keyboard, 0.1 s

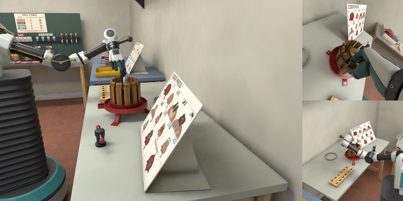R -158 251 1166, 12 99 4, 28 1 -96, 10, tips 15 34 124, 23 58 125, 7 59 125, -10 43 56, -22 42 51. Base. Camera 454, 0 33 94, 100 0 0

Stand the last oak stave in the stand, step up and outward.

> d1 s3 e1 x10
